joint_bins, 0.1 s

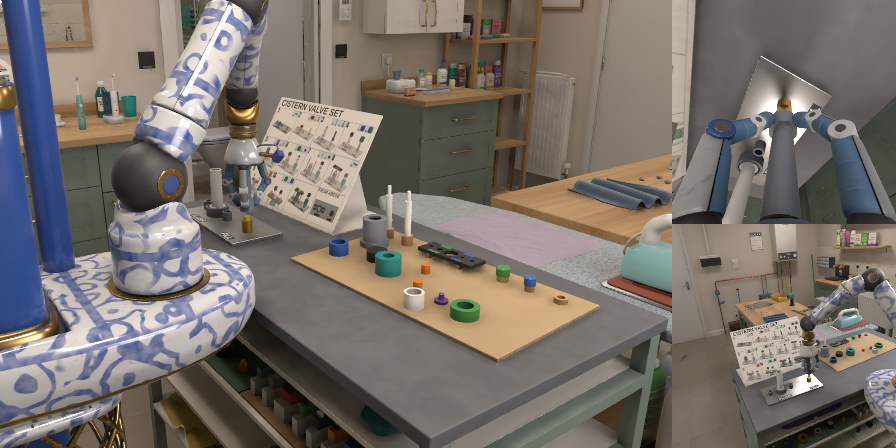R joints -15 35 39 104 -28 50 -110, 382 327 85, 1 1 -100, -100 3 0, 25, tips 0 -21 146, 17 9 146, -18 10 146. Torso joints 585. Base. Camera -250 -947 503, 54 78 -32, 82 -57 0

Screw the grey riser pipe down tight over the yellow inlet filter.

128 128 128 129 127 127 128 18 128 128 128 128 128 128 128 128 128 128 128 128 128
